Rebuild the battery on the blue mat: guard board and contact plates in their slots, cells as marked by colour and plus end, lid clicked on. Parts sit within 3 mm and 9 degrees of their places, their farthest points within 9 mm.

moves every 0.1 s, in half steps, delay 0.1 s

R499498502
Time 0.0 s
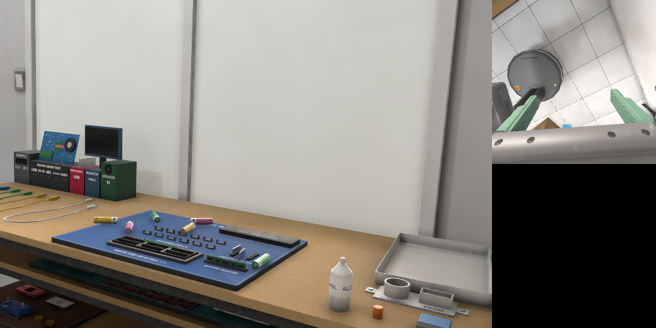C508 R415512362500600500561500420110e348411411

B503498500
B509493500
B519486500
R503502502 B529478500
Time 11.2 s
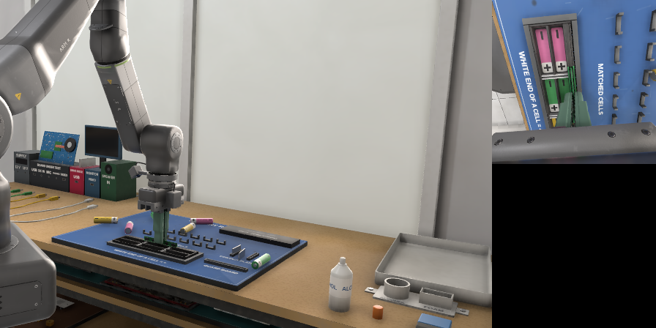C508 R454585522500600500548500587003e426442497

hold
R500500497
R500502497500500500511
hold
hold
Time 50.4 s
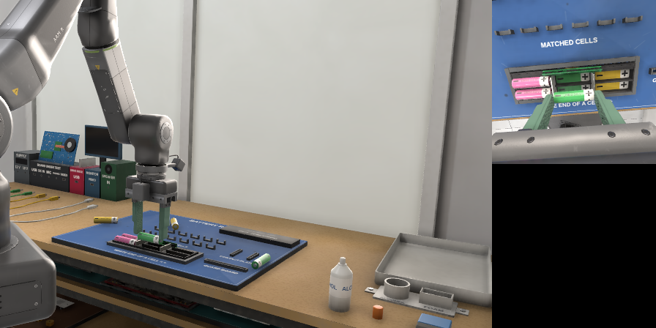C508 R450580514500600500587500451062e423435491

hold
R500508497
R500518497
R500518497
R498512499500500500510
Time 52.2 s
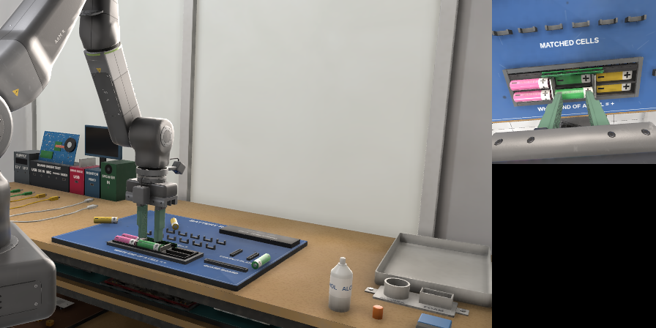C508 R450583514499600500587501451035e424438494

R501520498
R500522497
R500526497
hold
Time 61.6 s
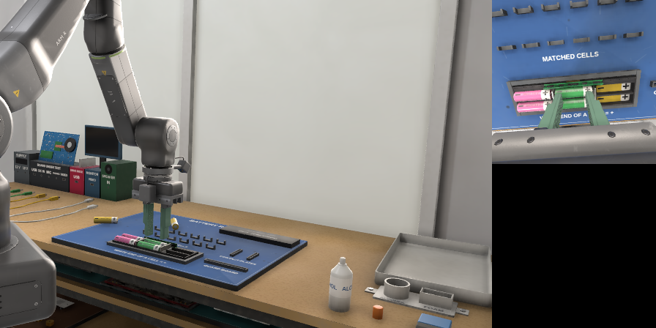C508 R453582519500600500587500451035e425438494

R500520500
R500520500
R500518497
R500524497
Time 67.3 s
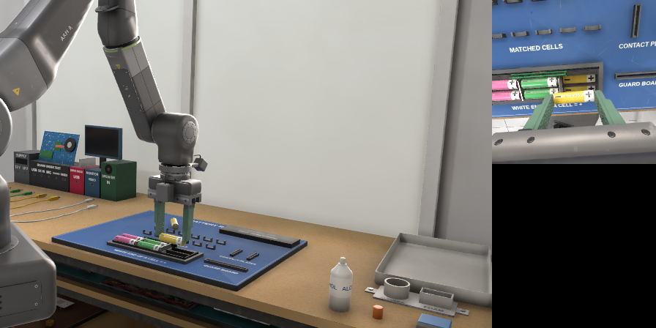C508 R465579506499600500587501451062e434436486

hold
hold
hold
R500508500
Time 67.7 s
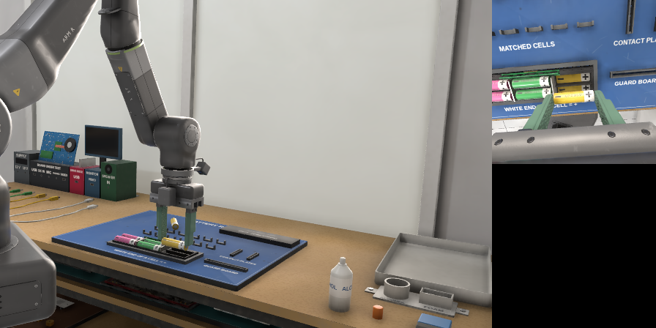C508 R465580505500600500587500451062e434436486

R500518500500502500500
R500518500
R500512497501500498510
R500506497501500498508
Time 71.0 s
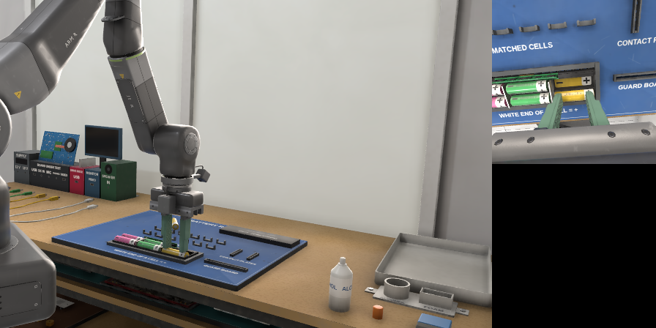C508 R465583506500600500587500450035e435438488

R490454540500516500540
R486472577500528500540
R483488611500542500540
R477496632500550500540
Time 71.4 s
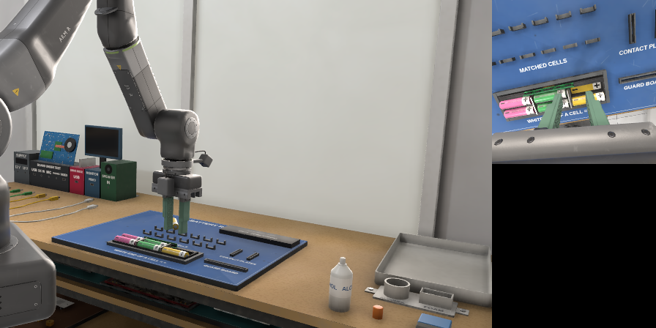C508 R463576521500600500575500434051e429437490

R476500641500554500525
R476502641502554501500
R477508639503554500500
R477516632503552500500
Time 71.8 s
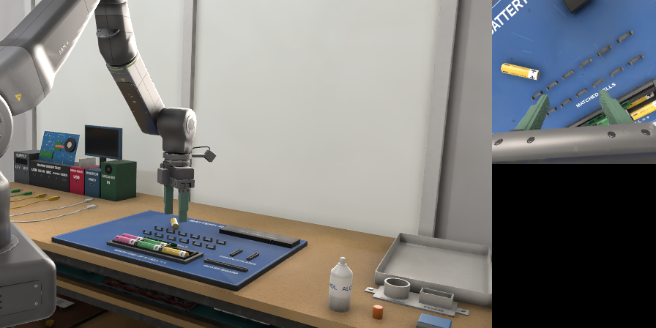C508 R458577552500600500544500410076e424447503

R483524604502540501500
R489528572502528501500
R494520535
R497510510501506498500
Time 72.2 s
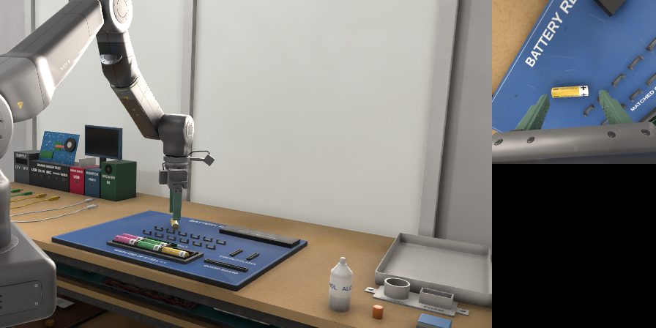C508 R456582569500600499523500403076e422458512

R500502500
hold
hold
hold
R500506497
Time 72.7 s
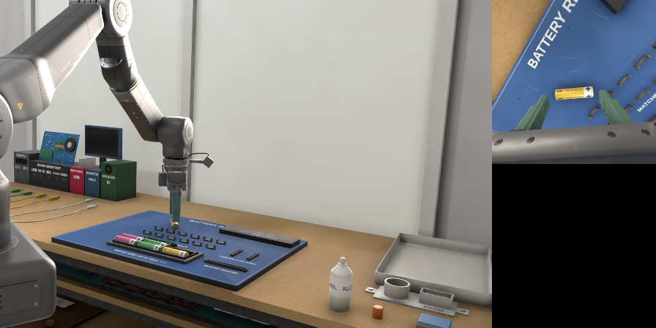C508 R456583569500600500522500402076e422459512

R500512497502498501500
R500514497
R501508498500500500480
R501504498
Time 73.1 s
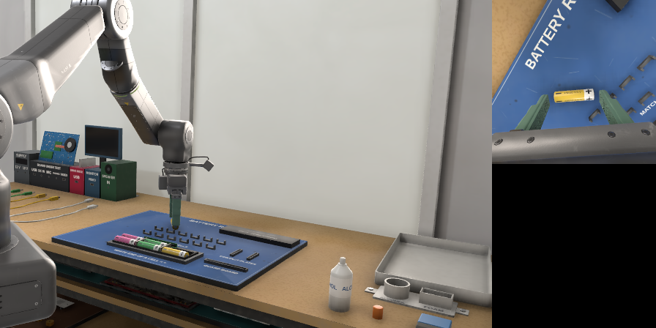C508 R456586569500600500523500403076e422461513

R500500497
hold
hold
hold
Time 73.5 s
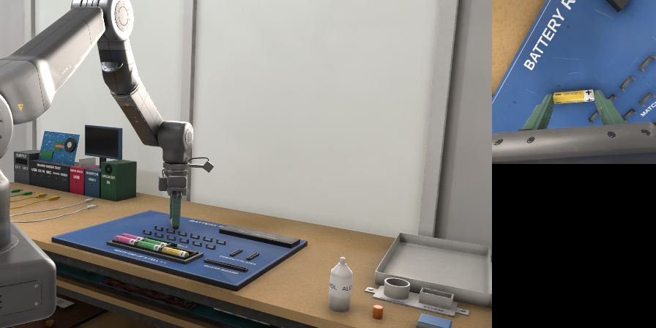C508 R456586569500600500522500403062e422461513

R500496497
R500486497500500500493
R500474497
R501458496500498500500
R503452485500494500500
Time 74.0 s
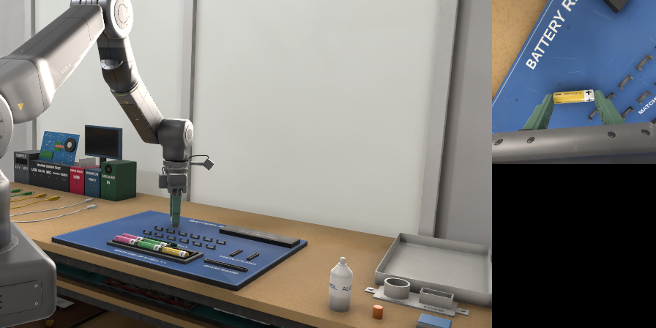C508 R456583569500600500523500403062e422458511

R509458457500484500500
R514476423500470500500
R521488394500458500500
R528496374500450500500
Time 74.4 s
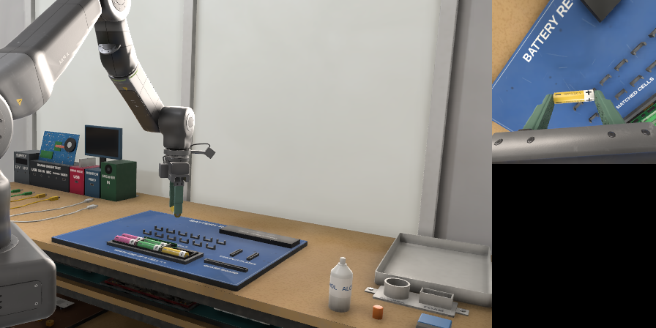C508 R458576558500600500538500408062e423447503

R530498365500446500500
R528500364500446500500
R527504366498446499500
R526510373498450499500
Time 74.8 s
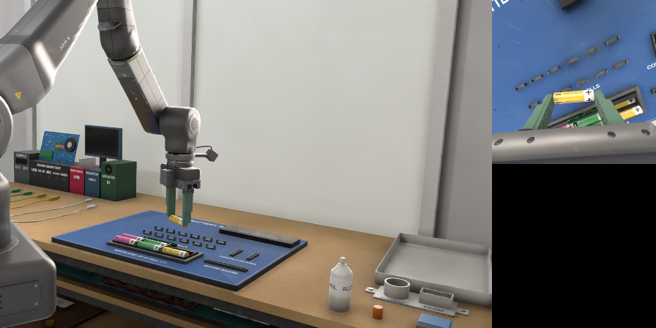C508 R463576533500600501567501426062e428440494

R522516399497460500500
R514518431497472500500
R506514465500484500500
R502506487
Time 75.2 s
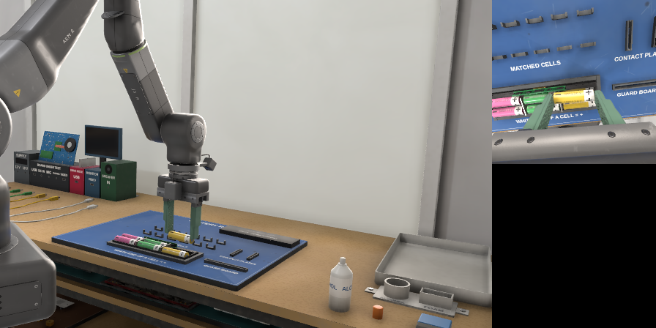C508 R468579511500600500587500450062e435437488

hold
R498500499
hold
hold
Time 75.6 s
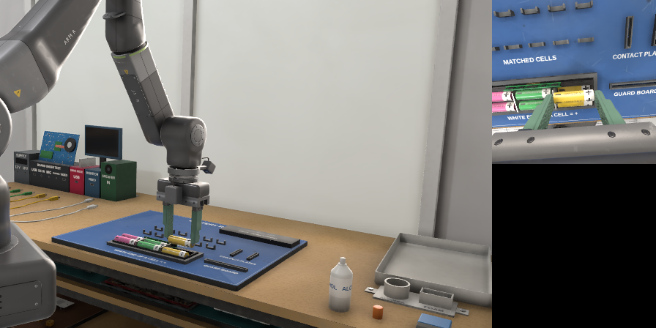C508 R468580510500600500587500451062e435437488

R500508497
R500518497
R498518499
R498512499500500500510
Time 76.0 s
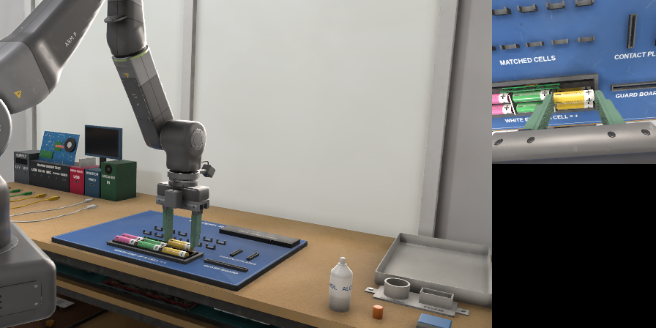C508 R468583510500600500587500451062e436440490

R498506499500500500508
hold
hold
R500496497
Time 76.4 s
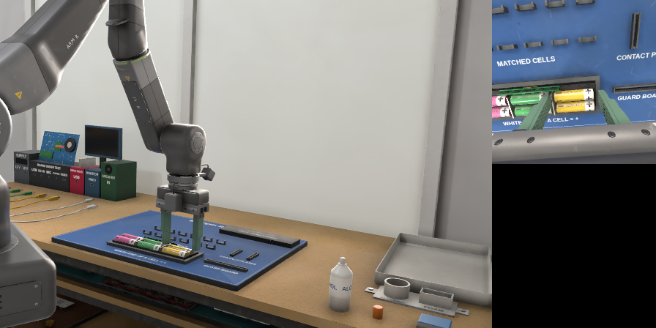C508 R468584510499600500587500451071e437440490

R500488497
R500482497
hold
hold
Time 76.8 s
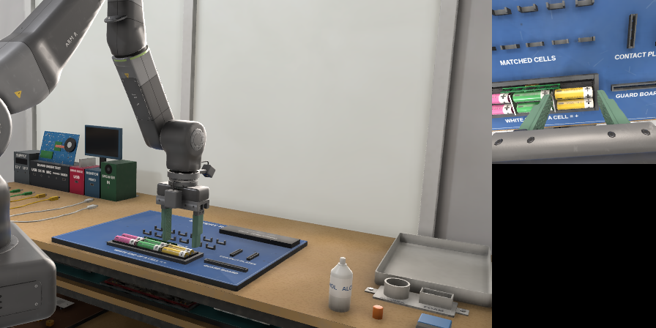C508 R468582510500600500587500451070e436439489

R498498499
R498498499500500500465
hold
hold
R501498498
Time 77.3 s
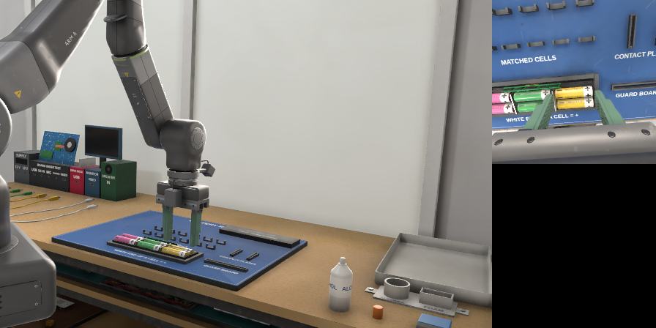C508 R468582510499600500587500451051e436439489

hold
hold
R498504499
R498512499
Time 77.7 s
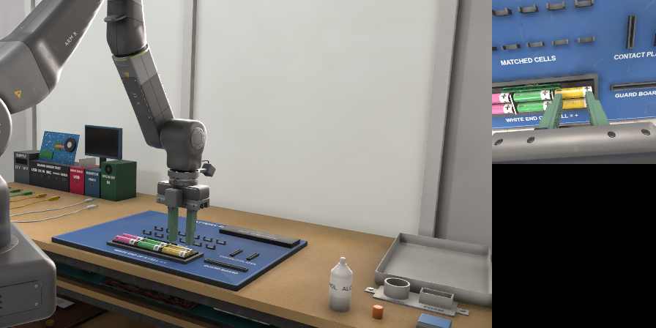C508 R468582510499600500587500451035e436439489

R500518497
R500520497
R500518497
R498522499
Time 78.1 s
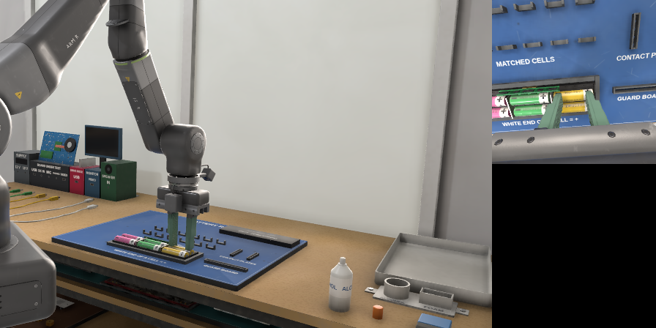C508 R468584510500600500587500451035e437441491

R498526496
hold
R498526496
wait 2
R498514496
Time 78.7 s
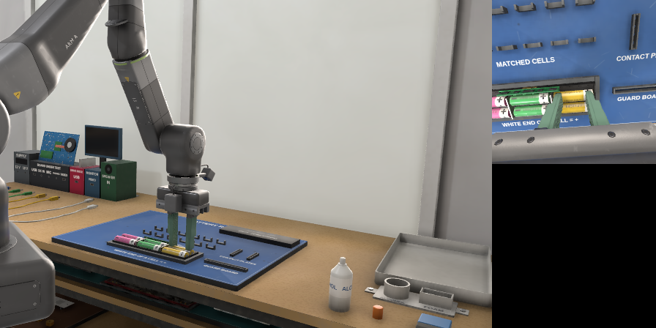C508 R468584510500600500587500451035e437441491

R498500496
R500476500500498500500
R508454506500492500532
R528454526500470500500
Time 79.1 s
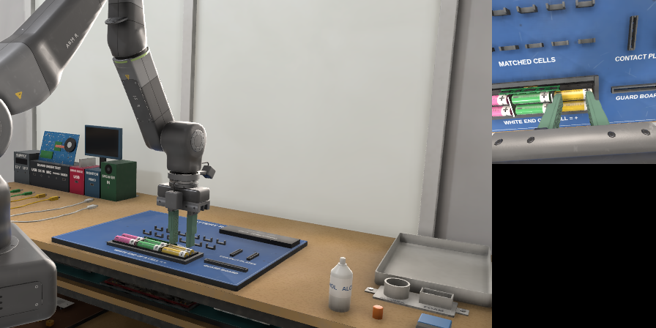C508 R469580511500600500589500454035e435438488

R553472549500444500500
R578488572500422500500
R593496586500406500500
R598500592500398500500
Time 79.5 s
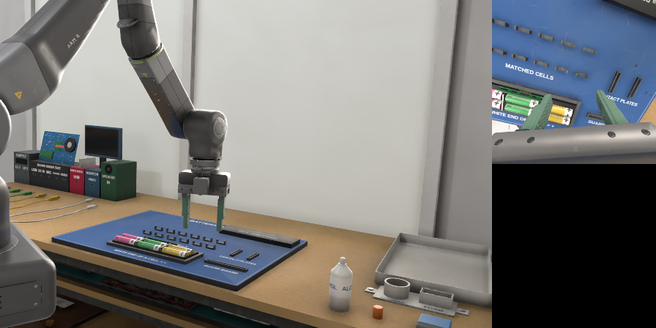C508 R484576525500600500600500505067e441443490

R600502593500398500500
R597508591501400498500
R593516586503404500500
R575526567503424500500
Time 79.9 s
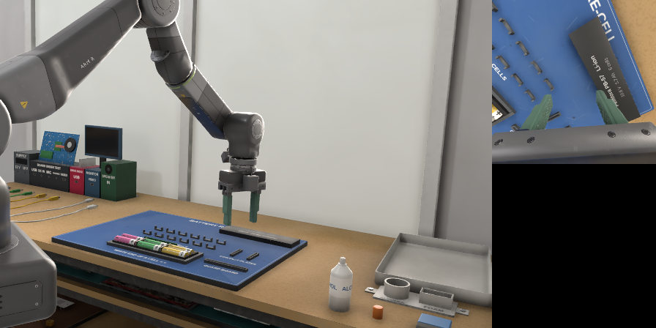C508 R505578544499600499571501571067e451460499

R552528548501446498500
R525520523501472498500
R508512509501490498500
hold
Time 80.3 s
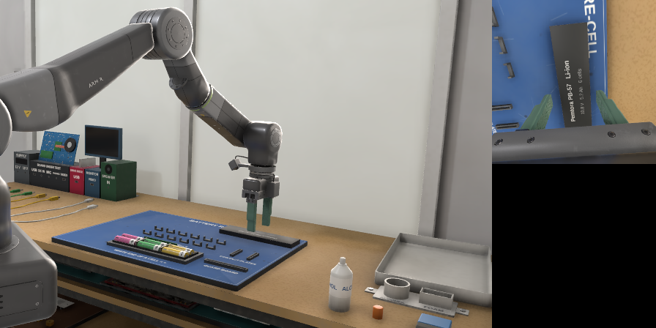C508 R513583551500600499551501586067e455470502

hold
hold
R500510497
R500520497
R500524497
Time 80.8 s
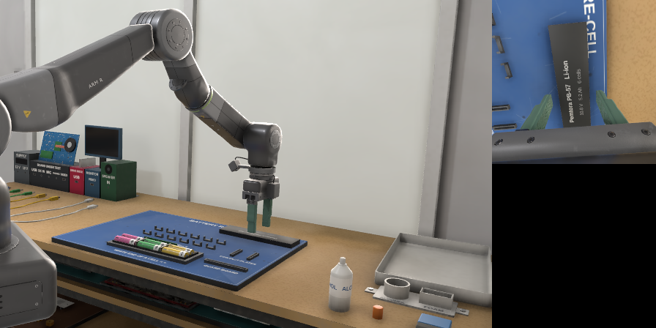C508 R513585551500600500551500586067e455472503

R498518499500500500477
R498508499
hold
hold
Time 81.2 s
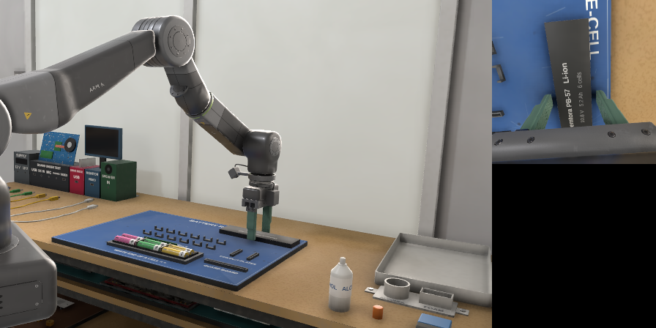C508 R512588551500600499551501586052e456474503

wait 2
R500496497
R500488497500500500490
R500474497
R497458498500502500500
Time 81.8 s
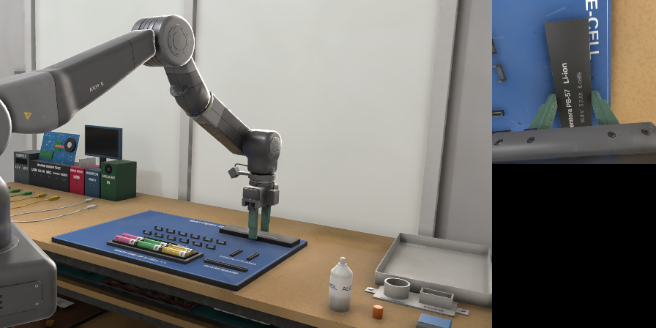C508 R513587551500600499551501586051e455472503

R492450494500510500500
R478460486500532500500
R462476477500556500500
R445488467500578500500
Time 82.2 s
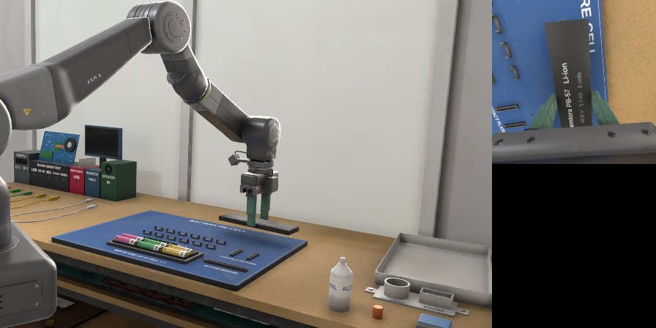C508 R509578549500600499564500577051e452464500

R434494461500594500500
R429498458500602500500
R429500458500604500500
R429498458500606500500
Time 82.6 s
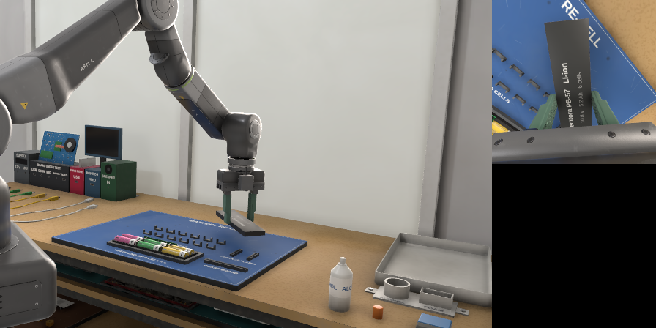C508 R496578542500600500598500518051e445453497

R429498458500606500500
R431498459500604500500
R431498459502604501500
R429498458502604501500
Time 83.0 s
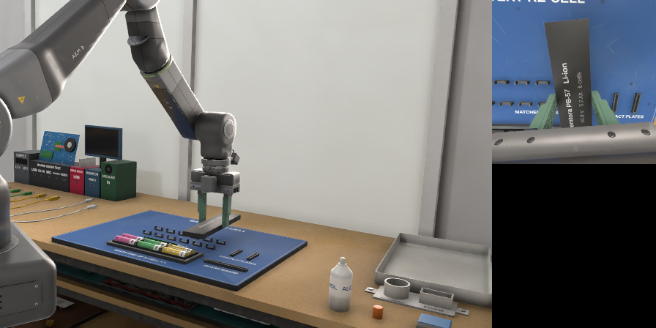C508 R481578533501600500583499444051e437445494

R429498458499604502500
R431498459499606502500
R431500459500606500500
R432504457500602500500
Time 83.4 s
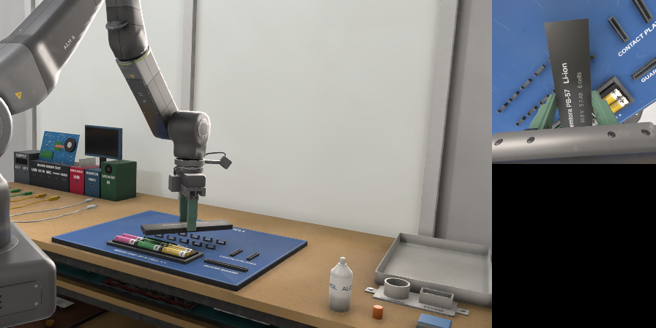C508 R466577525500600500521500402051e430439492

R435508460500596500500
R448514469500578500500
R464514478500556500500
R481510489502530501500
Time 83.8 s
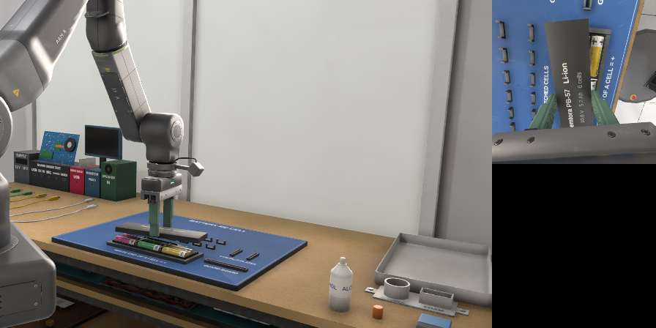C508 R453580518500600500459500409051e424437493

R493506492
R500502497
R500500497500500500500
hold
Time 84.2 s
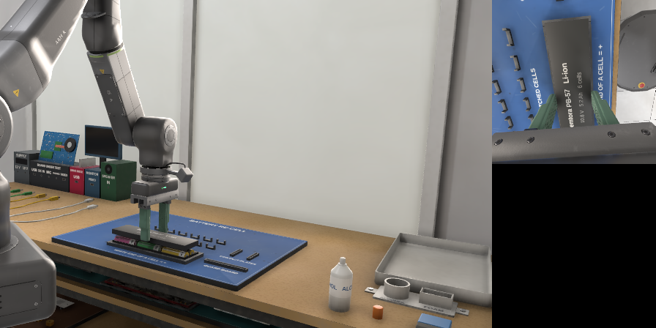C508 R452581517500600500451500413051e424437493

hold
R500502497
R500508497
R500510497
R501510498
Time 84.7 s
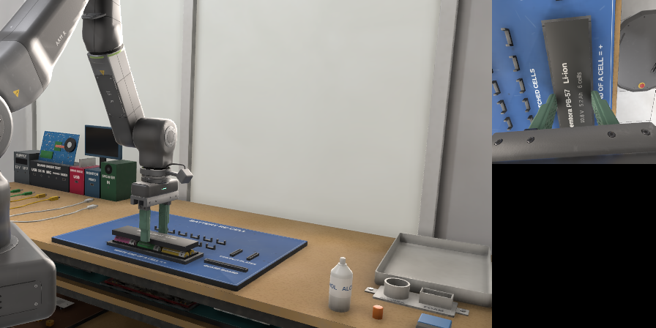C508 R452583517500600500451500413051e425438494

R500508500
R498506499
R500504497
R500504497
